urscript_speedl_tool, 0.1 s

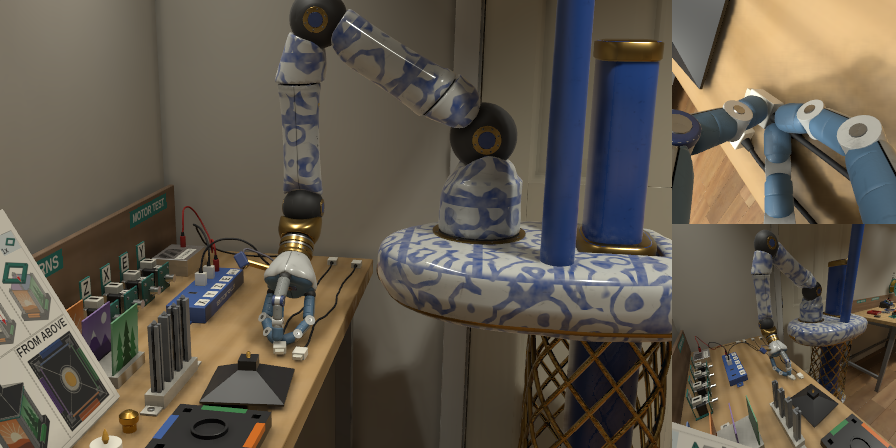R -88 496 1210, -13 70 -70, 14 71 69, 7, tips 0 -21 147, 6 -1 144, -8 -1 144. Base. Camera 510, 0 25 97, 100 0 0

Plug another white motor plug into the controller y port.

speedl(in_tool([0.018, -0.054, -0.067, -0.08, 0.02, -0.02]), a=5)
rq_move(241)
set_thumb([0.000, 0.000, 0.000])
set_index([0.000, 0.000, 0.000])
set_middle([0.000, 0.000, 0.000])
set_base([0.000, 0.000, 0.00])
